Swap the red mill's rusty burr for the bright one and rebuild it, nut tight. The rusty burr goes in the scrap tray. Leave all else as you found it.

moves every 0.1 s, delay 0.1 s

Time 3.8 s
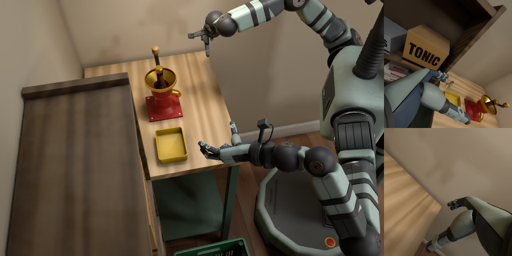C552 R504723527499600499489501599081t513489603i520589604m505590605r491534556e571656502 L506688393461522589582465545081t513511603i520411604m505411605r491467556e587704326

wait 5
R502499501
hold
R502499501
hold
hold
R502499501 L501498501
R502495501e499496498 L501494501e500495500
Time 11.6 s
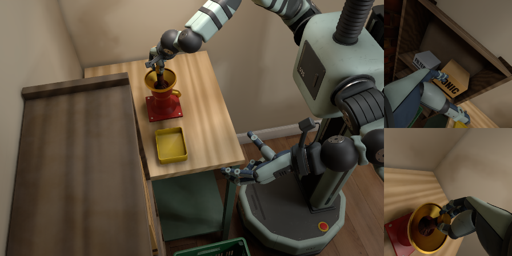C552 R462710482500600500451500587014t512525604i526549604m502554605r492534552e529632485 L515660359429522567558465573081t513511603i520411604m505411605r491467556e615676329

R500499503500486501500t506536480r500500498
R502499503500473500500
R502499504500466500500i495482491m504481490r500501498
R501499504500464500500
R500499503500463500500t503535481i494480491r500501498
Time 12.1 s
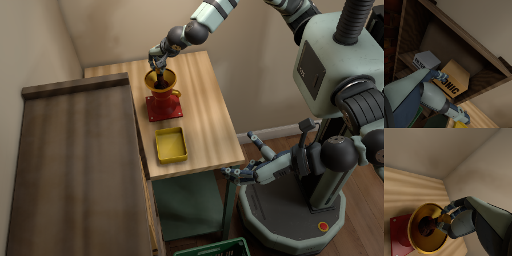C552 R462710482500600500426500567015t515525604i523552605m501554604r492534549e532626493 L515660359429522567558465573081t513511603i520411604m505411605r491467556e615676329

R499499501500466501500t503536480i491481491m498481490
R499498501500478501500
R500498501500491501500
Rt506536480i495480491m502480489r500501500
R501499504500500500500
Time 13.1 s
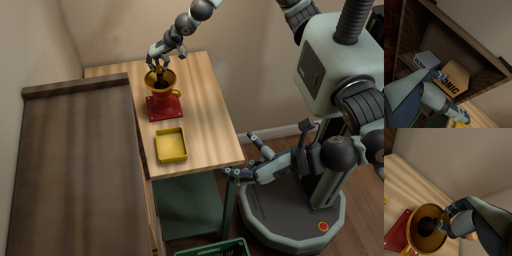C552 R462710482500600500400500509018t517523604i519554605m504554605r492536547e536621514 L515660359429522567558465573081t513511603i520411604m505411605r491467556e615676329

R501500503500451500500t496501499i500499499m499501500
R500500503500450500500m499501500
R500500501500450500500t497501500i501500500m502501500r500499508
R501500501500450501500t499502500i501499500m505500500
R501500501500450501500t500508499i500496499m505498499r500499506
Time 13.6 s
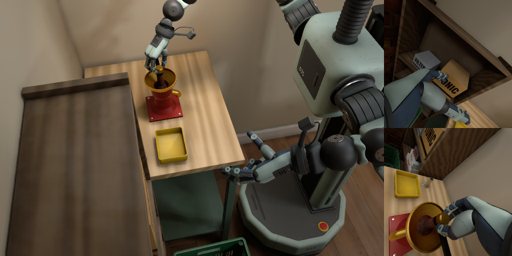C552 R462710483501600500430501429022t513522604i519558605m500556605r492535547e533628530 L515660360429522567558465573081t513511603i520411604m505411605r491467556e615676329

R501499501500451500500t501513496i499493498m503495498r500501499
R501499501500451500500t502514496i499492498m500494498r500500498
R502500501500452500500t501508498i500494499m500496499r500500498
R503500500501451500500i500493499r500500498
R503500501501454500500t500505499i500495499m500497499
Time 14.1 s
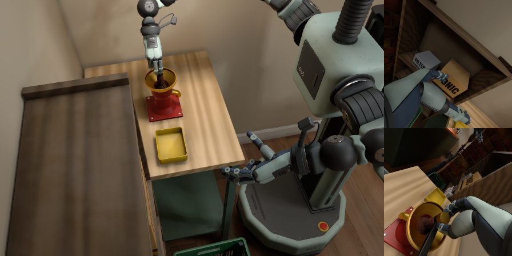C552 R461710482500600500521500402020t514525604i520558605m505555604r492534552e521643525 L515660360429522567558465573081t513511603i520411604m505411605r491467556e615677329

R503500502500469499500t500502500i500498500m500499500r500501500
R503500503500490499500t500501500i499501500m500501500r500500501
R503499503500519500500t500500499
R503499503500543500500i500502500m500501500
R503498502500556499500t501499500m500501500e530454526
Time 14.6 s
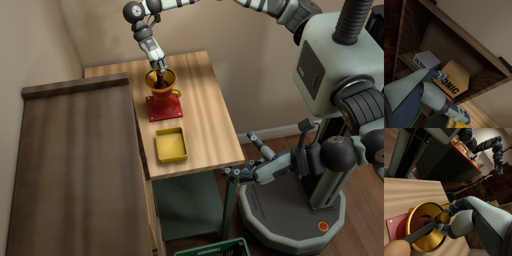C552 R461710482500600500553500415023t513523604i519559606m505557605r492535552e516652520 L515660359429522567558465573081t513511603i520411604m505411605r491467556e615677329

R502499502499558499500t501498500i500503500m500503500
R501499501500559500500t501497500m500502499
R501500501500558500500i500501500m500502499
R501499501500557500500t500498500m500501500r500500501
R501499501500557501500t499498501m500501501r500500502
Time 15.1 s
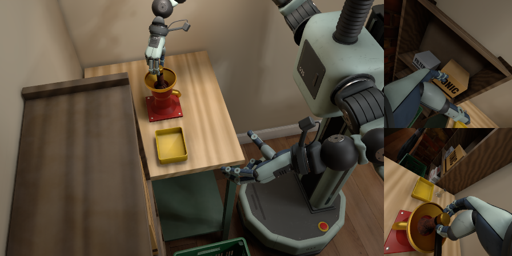C552 R462710482501600500455501411029t514520604i519562606m505560604r492534552e531632531 L515660360429522567558465573081t513511603i520411604m505411605r491467556e615677329

R501498500500556501500t499498501m500501501r500499503
R501498499500557501500
R500499499500557500500t499499500m500501500
R500499500500558500500r500500501
R500500500500558500500
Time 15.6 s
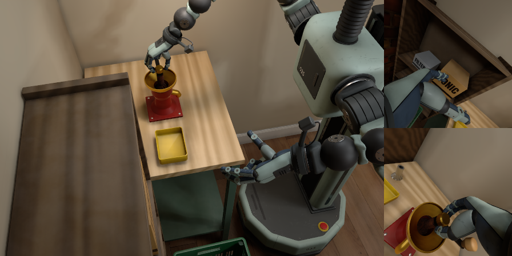C552 R462710482501600500400501492031t513518605i520562606m505561605r492533555e536622517 L515660360429522567558465573081t513511603i520411604m505411605r491467556e615676329

R500500500499558501500t500502500i500497500m500498500
R500500501499558501500t500505500i500494500m500495500
R501500501500554500500
R502500500500532500500t500502500i500498500m500498500
R501499501500506500500t501504499i500499499r500500499
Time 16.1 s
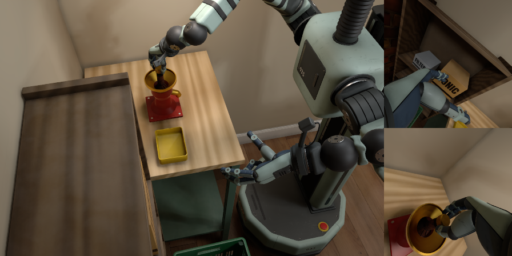C552 R462710482500600500442500581025t512520605i520557606m505558605r492534556e530630488 L515660359429522567558465573081t513511603i520411604m505411605r491467556e615676329

R501499503500477500500t501508498i500496499m500498499r500500498
R501499503500456500500t501507498i500497499r500500497
R502499503500446500500
R502499503500444500500t499507498i499497499m500498499r500500498
R501499502500444500500t498508498i499496499m500497499r500500498
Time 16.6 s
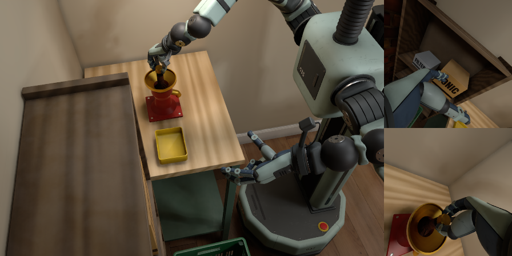C552 R462710482501600500413500550021t515523604i520556605m505557605r492534553e533623499 L515660360429522567559465573081t513511603i520411604m505411605r491467556e615676329

R500499502500444500500t497509498i499495499r500500498
R500499503500443501500t497510497i499494498m500496498r500500498
R500499503499443501500m500496499r500500498
R500499503499443501500t497512497i499493499m500495499r500500498
R499499503500442501500r500501498
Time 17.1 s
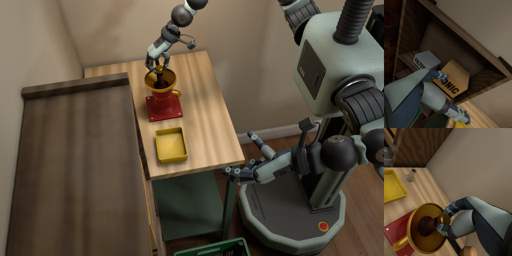C552 R462710482501600500411501454020t514523604i520556605m505557604r492534550e536624525 L515660360429522567558465573081t513511603i520411604m505411605r491467556e615676329

R499499503500442501500
R499500503500443501500i500493498r500501499
R499500503500443500500
R499500502500443500500
R499500502500443501500t497510497i499494498r500501499
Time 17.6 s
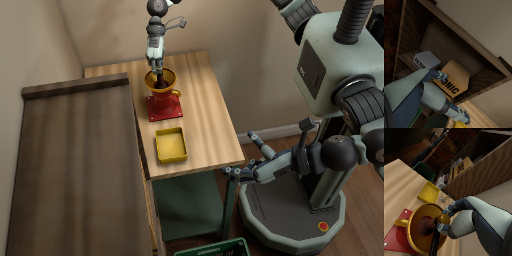C552 R462709482501600500494500400020t514524604i520555605m505557605r492535548e525637528 L515660360429522567558465573081t513511603i520411604m505411605r491467556e615676329

R499500502500446501500
R500500502500466500500
R500500502500487500500t497510497r500501499
Rt497511497i499493498m500494498
hold
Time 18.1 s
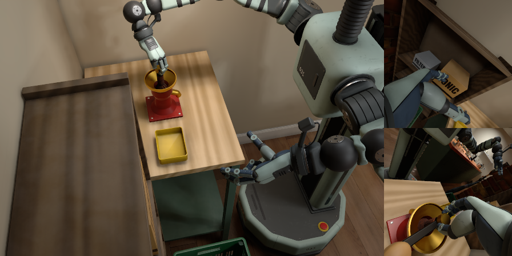C552 R462709482501600500560500420020t514524604i520556605m505557605r492536547e514654519 L515660359429522567558465573081t513511603i520411604m505411605r491467556e615676329

Rt498508498i499495499m500495499
R501499501500498501500t500503500i499498500m500498500
R502499500500500501500t501500500i500501500m499500500
R501499500500520500500t500499500m500501500
R501499501499542500500i500501500
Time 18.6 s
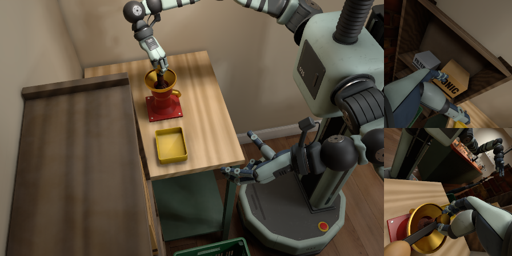C552 R462709482500600500561500421022t514523604i520556605m505557605r492536546e514654519 L515660360429522567558465573081t513511603i520411604m505411605r491467556e615676329

R502498502499554500500t499500500i500501500m500502500e531454524
R503498502499557500500t500498500i500503500m500503500
R502499501500558500500t501497500i500504500m500503500
R501500500500556500500r500499502e526472509
R500500500500557501500t500497500r500498504
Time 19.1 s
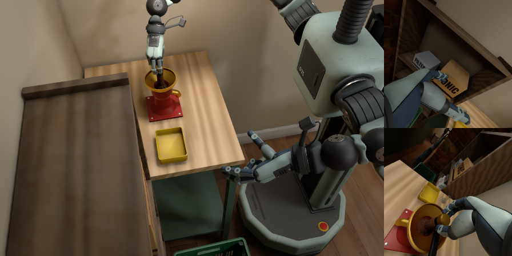C552 R462709482501600500475500403027t513520604i521560605m505561605r492536546e528633529 L515660360429522567559465573081t513511603i520411604m505411605r491467556e615677329

R500500500500557501500r500498505
R501500500500557500500i499500500r500498505
R501499500500557500500t499499500r500499505
R500499500500557501500
R500499499500557501500
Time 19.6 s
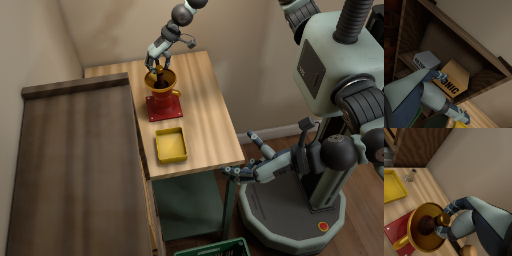C552 R462709482501600500404501472032t513517604i520562605m505561605r492534553e536622521 L515660360429522567558465573081t513511603i520411604m505411605r491467556e615676329

R500500500499557500500r500500501
R500501500499558500500t500502500i500498500m500498500r500500501
R500501501500558500500t500505500i500495500m500495500
R500500501500553500500i500495500m500495500
R501500500500532500500t500502500i500498500m500498500
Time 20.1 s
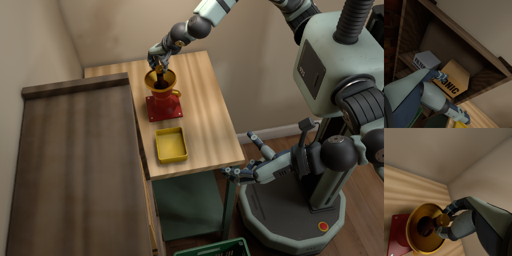C552 R462709482500600500428500569029t513519604i520560605m505560605r492534555e532626492 L515660360429522567558465573081t513511603i520411604m505411605r491467556e615676329

R502500501500506500500t500504499i500498499m500498499r500500499
R502499503500478500500t501509498i500496499m500495498r500500498
R502498503500458500500t501511497i499494498m500494497
R502498502500449500500t500509498i500496499m500496499r500500497
R502499502500446500500t498510497m500496499
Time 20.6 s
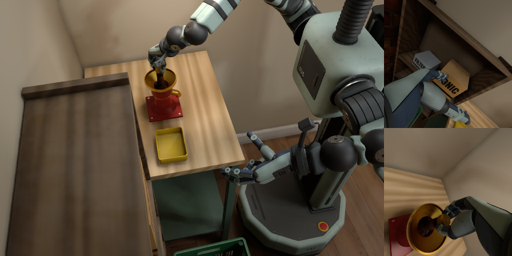C552 R462709482500600500426500567021t515523604i520556605m505556605r492534554e532625492 L515660360429522567558465573081t513511603i520411604m505411605r491467556e615676329

R502498502499446500500t497511497i499495499m500495499r500500498e510492558
R501498502499447501500r500500498
R501498503500446501500t497511497i499493499m500493498r500500498
R501498503500446501500t498512497r500500498
R500499502500446500500r500500498
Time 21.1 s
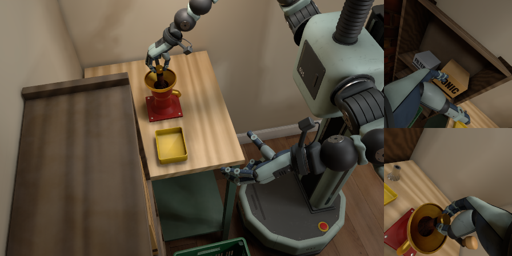C552 R462709482501600500402501478020t514524604i520556605m505557605r492534551e537622520 L515660360429522567558465573081t513511603i520411604m505411605r491467556e615676329

R500499502500445500500
R500499503500445501500t498510497i499495498m500494498r500501498
R500499503499446501500t497508498i499496499m500495499
R500499502500446501500t497506498i500497499m500496499
R500498502500446501500r500501499
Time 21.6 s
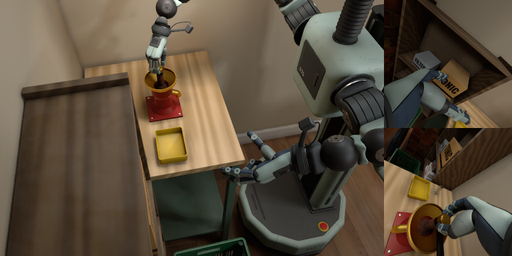C552 R462709482501600500463500407020t514523604i520555605m505556605r492534548e530632530 L515660360429522567558465573081t513511603i520411604m505411605r491467556e615677329

R500499501500446500500t497506498
R500499501500449500500t498504499i499498500m500497499r500501500
R501499502500465501500t499502500i500499500m500499500r500500501
R501499501500487501500t501500500i500501500m500501500
R501499501500516500500t500499500r500499500
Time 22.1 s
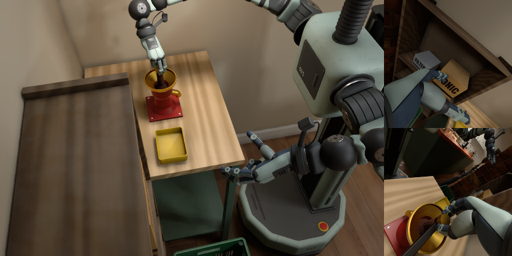C552 R462709482500600500546500411021t514522604i520556605m505557606r492536547e517649522 L515660360429522567558465573081t513511603i520411604m505411605r491467556e615676329

R501499501499540500500i500501500m500501500
R502499502499552500500t499499500i500501500m500502500
R502499502500555500500t500497500i499503500m500503500e530464517
R501499501500555500500t500496500i500505500m500504500
R501500501500554501500i500504500r500500501
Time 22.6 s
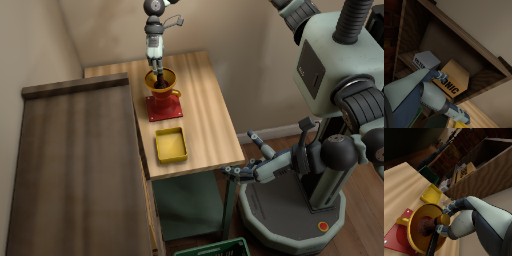C552 R462709482501600500483500401026t513520604i520558605m505559606r492535548e527635529 L515660360429522567559465573081t513511603i520411604m505411605r491467556e615677329

R500500501500554501500i500502500r500499504
R500499500500555500500r500499505
R500499499500554500500r500499505
R501500500500554501500t499500500r500500504
R501499500500554501500r500500503
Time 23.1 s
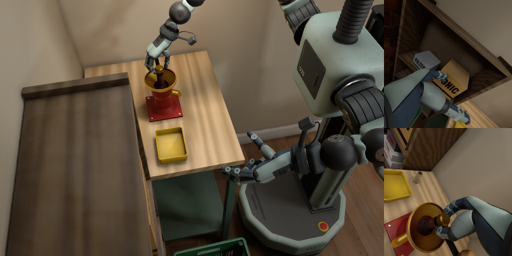C552 R462709482501600500408501460032t513517604i520562605m505562606r492533552e536623524 L515660360429522567558465573081t513511603i520411604m505411605r491467556e615676329

R500499500499555500500m500500499
R500500500499555500500
R500501500500554500500t500502500i500498500m500497500
R500500501500555500500t500505500i500495500m500495500
R500500502500551500500i500495500
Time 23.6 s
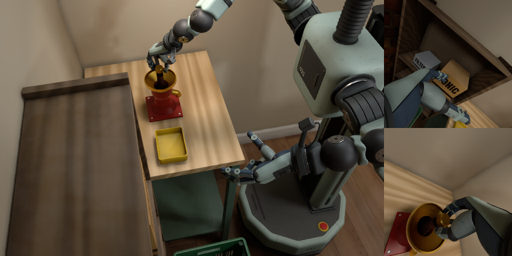C552 R462709482500600500416500554032t512517604i520561605m505562605r492533555e534623497 L515660359429522567558465573081t513511603i520411604m505411605r491467556e615676329

R501500501500531501500t500504500i500496500m500496500
R502500501500506501500m500499499
R502499503500478500500t501508498i499496499m500496499r500501498
R502499503500457500500t501512497i499495498m500494498r500500497
R502498502500448500500i499495498
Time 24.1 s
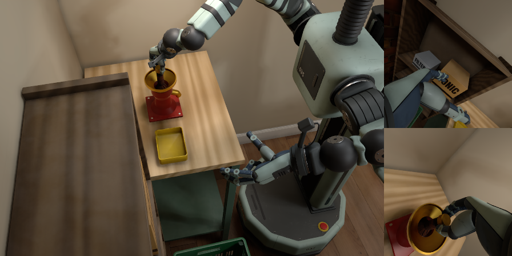C552 R462709482500600500439500579023t513521605i520556605m505557605r492534555e531628488 L515660359429522567558465573081t513511603i520411604m505411605r491467556e615676329

R502498502500446500500t499513496i499495498m500495498r500500498e511484554
R501498502500447500500i499494499r500500498
R501498502500446500500i499493499m500493498r500500498
R501498503500446501500t498512497r500500498
R501498503500446501500
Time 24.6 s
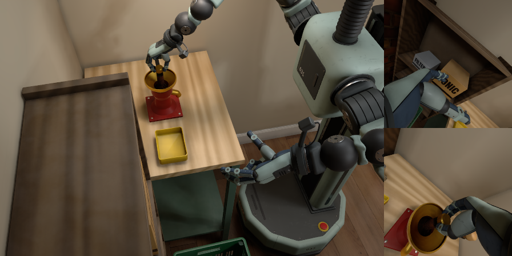C552 R462709482501600500400501507020t514523604i520556605m505556605r492534551e536621514 L515660360429522567558465573081t513511603i520411604m505411605r491467556e615676329

R500498502500446501500t497512497r500500498
R500499502500445500500
R500498502500445500500t498510497i500494498m500494498r500501498
R500498503499446500500t498508498i500496499m500496499
R500499502499446501500t498506498i500497499
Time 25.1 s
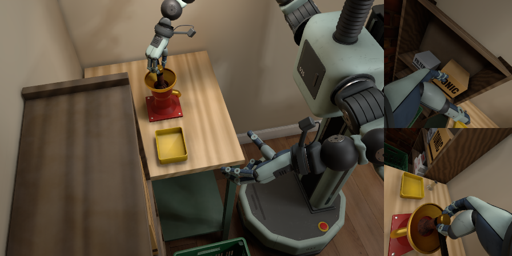C552 R462709482501600501438501422020t513523604i520555605m505556605r492534549e532629529 L515660360429522567558465573081t513511603i520411604m505411605r491467556e615677329

R500498502500446501500t498506499i500498500m500497499r500501500
R500498501500445501500t498505499
R500499501500449500500t498507498i499497499
R501499502500467500500t498506498i499498499
R501499502500486501500t498504499m500498499r500500501
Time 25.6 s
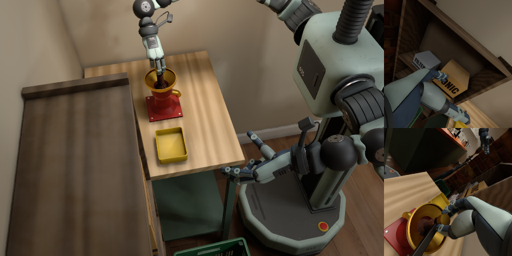C552 R462709482501600500536500407021t513522605i520556606m506556605r492535548e518646523 L515660360429522567558465573081t513511603i520411604m505411605r491467556e615676329

Rt498505499m500497499
Rt498509498i499495499m500494498
R501499501t499509498m500495498
R501499501500498500500t500503500i500499500m500498500
R501499501500500500500t500499500i500501500m500501500
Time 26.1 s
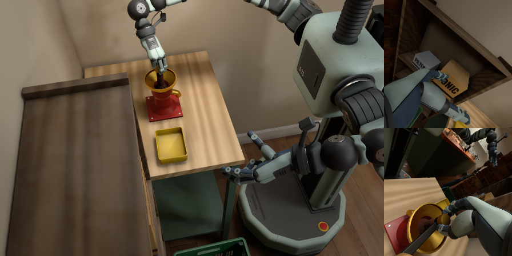C552 R462709482500600500547500412021t512523604i520556605m506557605r492535549e517649522 L515660360429522567558465573081t513511603i520411604m505411605r491467556e615677329

R501499500500519500500t500499500i500501500
R501499501500541500500t500498500i500501500m500501500
R502498502499552500500i500502500m500502500
R502499502499554500500t500497500i500503500m500504500e530465517
R501500501500555500500t500496500i500504500m500504500
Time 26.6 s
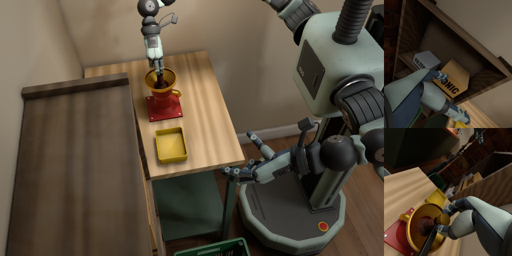C552 R462709482501600501513501401025t513521605i520558606m506559606r492535549e524638526 L515660360429522567558465573081t513511603i520411604m505411605r491467556e615677329

R500500501500554501500m500503500r500499501
R500500500500554501500m500501500r500499504
R501499500500554500500r500499504
R501499500500554500500r500499505
R500499499500554501500e501488462
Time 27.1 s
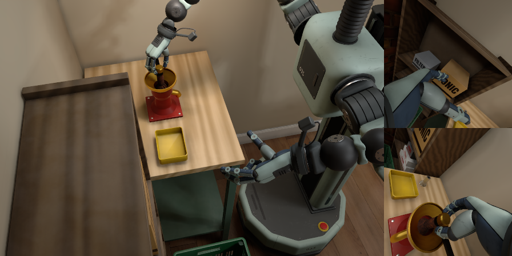C552 R462709483501600500418501443033t513517605i520562606m506562606r492534552e536624526 L515660360429522567558465573081t513511603i520411604m505411605r491467556e615676329

R500499499500554501500
R500500500499555500500r500500501
R500500500499554500500r500500501
R500500501500554500500t500502500i500497500m500498500
R500500501500555500500t500505500i500494500m500494500
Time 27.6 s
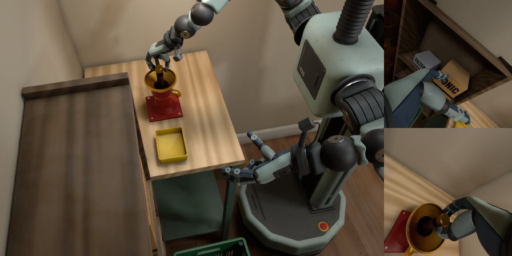C552 R462709482501600500407501536033t513517605i520562606m506562606r492534555e535621503 L515660359429522567558465573081t513511603i520411604m505411605r491467556e615676329

R501500501500551500500t500505500i500494500
R502501501500530500500t500502500i500498500m500497500
R502500501500506501500t500505499i499497499m499498499r500500499
R501499503500478500500t501509498i499495499m499496498r500500498
R502498503500458500500t501514496i499493498m499493497
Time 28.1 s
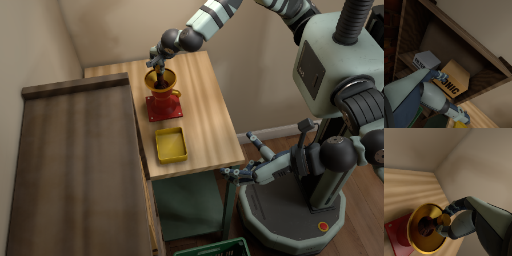C552 R462709482500600500448500585024t513521605i520557606m506558606r492534555e530631485 L515660359429522567558465573081t513511603i520411604m505411605r491467556e615676329

R502498502500448500500r500500497
R501498502500446500500t499514496i499493498
R501498502500446501500i499492498r500500498
R501498502499446501500r500500498
R501498502500446500500r500500498
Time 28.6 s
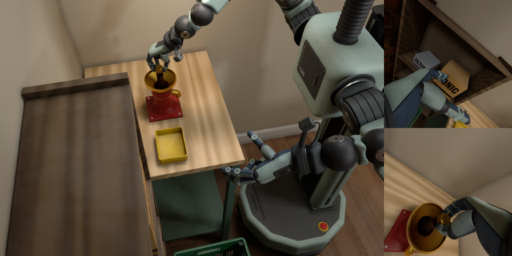C552 R462709482501600500401501516021t514523604i520556605m505556605r492534552e536620508 L515660360429522567558465573081t513511603i520411604m505411605r491467556e615676329

R501498502500446500500
R501498502500446501500t498513497r500500498
R500498502499446501500
R500498502500446501500
R500498502500445501500t499513496r500501498
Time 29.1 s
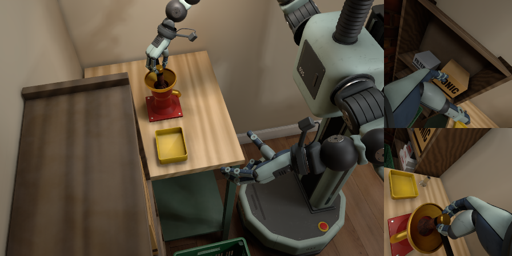C552 R462709482501600500424501435021t513523604i520556605m505556605r492534549e535626528 L515660360429522567558465573081t513511603i520411604m505411605r491467556e615677329

R500498502500445500500
R500498501500446500500t499511497i499493498m501495499
R501498501500446501500r500501499
R501498501499449501500t499508498i499495499m500497499
R501499501500465500500t500503499i500498499m499499499
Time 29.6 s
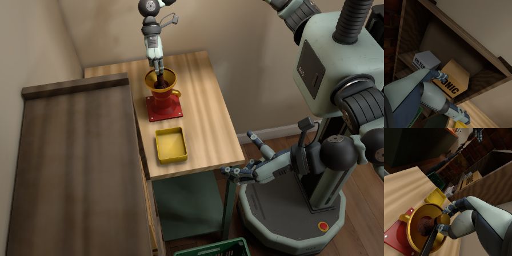C552 R462709482500600501520501402021t512523604i520556605m505556605r492535547e521642525 L515660360429522567558465573081t513511603i520411604m505411605r491467556e615676329

R501499501500487500500t501500500i500501500m499500499r500499501
R502498501500517500500t500499500m500501500
R502499501500541500500t500499500i500501500
R502499502499552500500i500501500m500502500e529461520
R502499502499554501500t500498500i500503500m500503500
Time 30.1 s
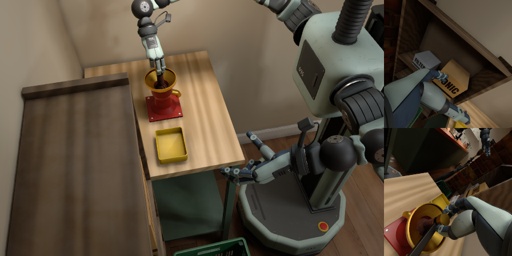C552 R462709482501600501522500402024t512521605i520557605m505557605r492534548e521642525 L515660360429522567558465573081t513511603i520411604m505411605r491467556e615677329

R501499502500554501500t500496500i500504500m500504500
R500500501500555500500m500504500
R500500500500554500500m500502500r500500502
R501499500500554500500r500500504
R501499500500554501500r500499505
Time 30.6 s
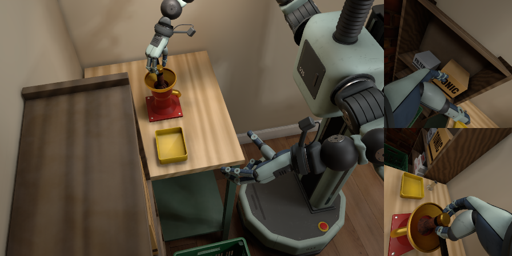C552 R462709482501600500431501428032t512517604i520561605m505562605r492534548e534626529 L515660360429522567558465573081t513511603i520411604m505411605r491467556e615676329

R500499499500554501500r500499505
R500499499500554500500r500500504
R500500500499554500500
R500500501499555500500
R500500501500555500500t500502500i500498500m501499500r500500501
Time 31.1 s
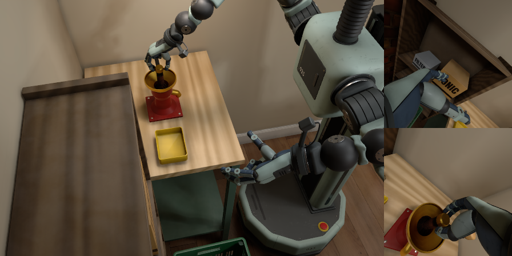C552 R462709482501600500400501508033t512517604i520562605m505562605r492534554e536620507 L515660360429522567558465573081t513511603i520411604m505411605r491467556e615676329

R500500501500554500500t500505500i500495500m501496500
R501501501500551501500i500495500
R501500501500531501500t500505500i500496500m500496500
R501500501500506500500t501500500i500499500m500501500
R501499503500478500500t501505499i499497499m500498500r500500499
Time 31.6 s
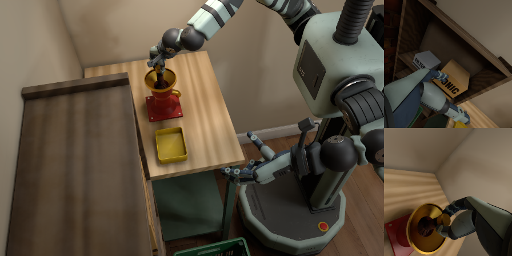C552 R462709482500600500449500586024t512521605i520558606m506559605r492534556e531630484 L515660359429522567558465573081t513511603i520411604m505411605r491467556e615676329

R502498503500458500500t501509498i499495499m500496499r500500497e511476539
R502498502500448500500t501513496i499494498m500494498
R502499502500447500500t500513496i499493498
R501499502500447500500r500500498
R501499502500446501500i499492498m499495499r500500498
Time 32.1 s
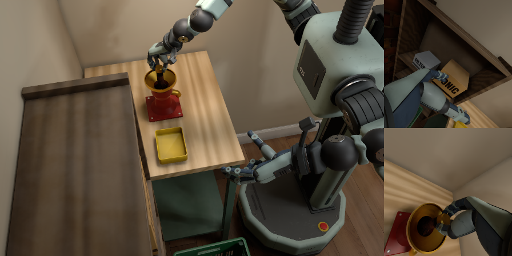C552 R462709482501600500410500544021t514524604i520556605m506557605r492534553e535621502 L515660360429522567559465573081t513511603i520411604m505411605r491467556e615676329

R501498502500446501500t498512497r500500498
R501498502500445500500r500500498
R500499503500445500500
R500499503499446500500r500500498
R500499502499446501500
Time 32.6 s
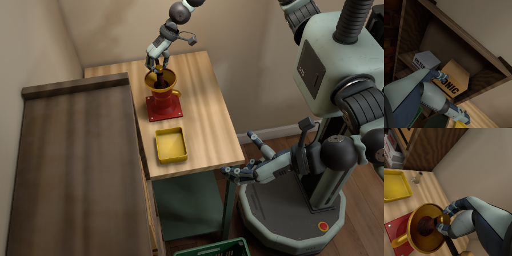C552 R462709482501600501418501442020t514524604i520556605m505557605r492534550e536624526 L515660360429522567558465573081t513511603i520411604m505411605r491467556e615676329

R500499502500445501500
R500499502500446501500r500501499
R500499501500446500500
R500499501500446500500
R500499501500449501500
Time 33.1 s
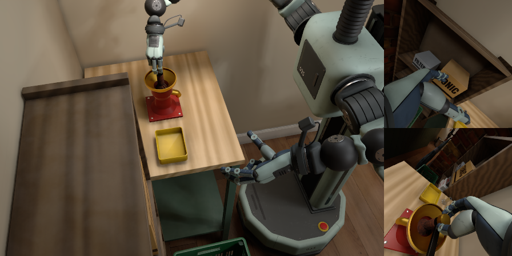C552 R462709482501600500500500400020t514524604i520555605m505557605r492535548e525638527 L515660360429522567558465573081t513511603i520411604m505411605r491467556e615676329

R501499501500467501500t498512496r500501499
R501499501
hold
hold
R501499501500498500500t498509498i499495499m501496499
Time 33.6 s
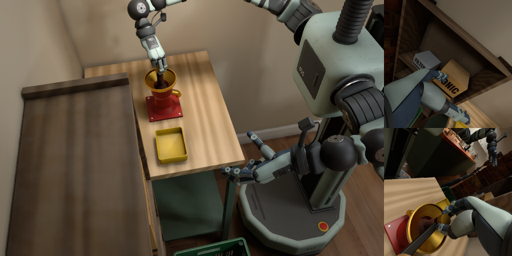C552 R462709482500600500547500412020t513524604i520555605m505557605r492536547e517649522 L515660360429522567558465573081t513511603i520411604m505411605r491467556e615677329

R501499501500500500500t500503500i500498500m500499500
R501499500500519500500t500499500i500501500m499500500
R501499501500540500500m499501500
R501499501499551500500t500500499i500501500e529462519
R501499502499555500500t500500499i500501500m500501500
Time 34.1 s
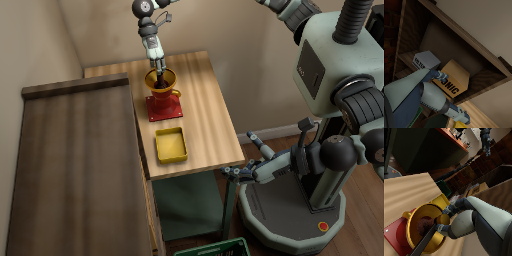C552 R462709482501600501522501403023t513522604i520557605m504558605r492536547e521642524 L515660360429522567558465573081t513511603i520411604m505411605r491467556e615676329

R501499502500555500500t501498500i500503500m500503500
R501499501500554501500t501497500i500504500
R501500500500554501500m500503500
R501500500500554500500m500501500
R500499500500554500500r500499502
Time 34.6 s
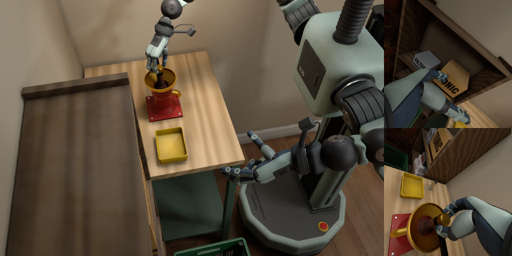C552 R462709482501600500431501428029t514519604i520561605m504561605r492536547e535626529 L515660360429522567558465573081t513511603i520411604m505411605r491467556e615676329

R500499500500554501500t499499500m501500500r500499504
R500499499500553501500r500498505
R500499499499554500500r500499505
R500500500499555500500r500499504
R500500501500555500500t500501501i500498500m500498500r500500503
